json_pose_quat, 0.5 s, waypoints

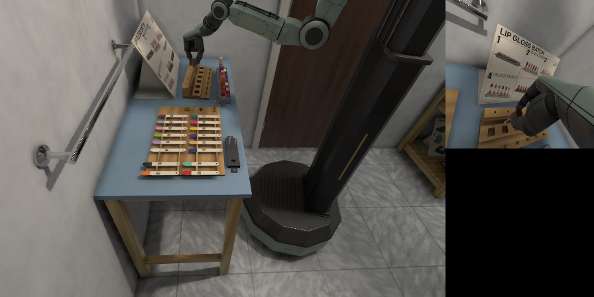R 619 -87 932, 0 0 -100, 90 -43 0, 4, tips 19 39 148, 21 73 150, 8 53 79, -13 49 71. Base. Camera 328 938 1415, 9 -71 -69, -98 -18 6
{"arm": {"position": [0.619, -0.087, 0.932], "rotation": [0.001, -0.845, -0.534, -0.002], "gripper": 0.004, "thumb": [0.019, 0.039, 0.148], "index": [0.021, 0.073, 0.150], "middle": [0.008, 0.053, 0.079], "ring": [-0.013, 0.049, 0.071]}, "base": [0.000, 0.000, 0.000]}

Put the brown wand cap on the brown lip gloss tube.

{"arm": {"position": [0.593, -0.140, 0.931], "rotation": [0.000, -0.715, -0.699, -0.002], "gripper": 0.000, "thumb": [0.021, 0.051, 0.145], "index": [0.023, 0.061, 0.147], "middle": [0.008, 0.054, 0.076], "ring": [-0.013, 0.051, 0.067]}}
